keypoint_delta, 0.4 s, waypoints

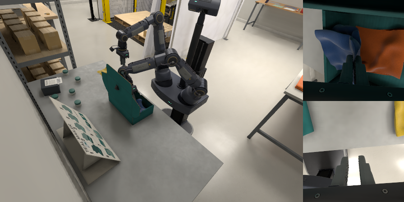R -161 704 1138, 0 100 0, -66 0 75, 18. L -39 785 789, 36 85 -39, -57 53 63, 3. Base. Camera 885, 7 69 72, 99 -10 0

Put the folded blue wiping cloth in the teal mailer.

R500500500 L485522519504495493499499499 B500500500
